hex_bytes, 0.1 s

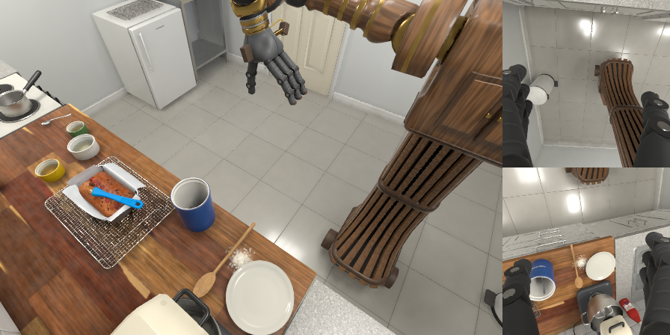R 48 381 556, 28 95 -15, 73 -31 -61, 126, tips 0 -75 145, 23 74 147, 0 74 147, -23 74 147. L 695 438 28, 0 100 0, -80 0 60, 126, tips 0 76 145, 23 -74 147, 0 -74 147, -23 -74 147. Camera 835, -1 78 63, 100 2 0

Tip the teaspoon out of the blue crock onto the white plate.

7807CD8666CC80B82F0008008008008008008008008008008008008007FF800800800800800000800800800800800800800800800800800800
